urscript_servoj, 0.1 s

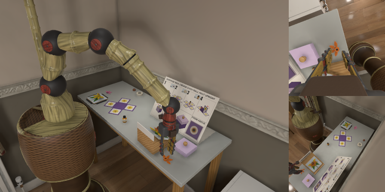R joints 29 16 58 62 0 44 51, 557 -296 66, -2 1 -100, -99 -16 1, 37. Torso joints 250. Base. Camera 233 -1002 813, 24 84 -48, 96 -27 1
servoj([0.5132, 0.2797, 1.0105, 1.0890, 0.0036, 0.7763, 0.8900])
rq_move(183)
set_torso([0.250])
set_base([0.000, 0.000, 0.0000])

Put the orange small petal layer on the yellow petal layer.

servoj([0.5131, 0.2839, 1.0157, 1.0885, -0.0035, 0.7623, 0.8976])
set_base([0.000, 0.000, -0.0002])
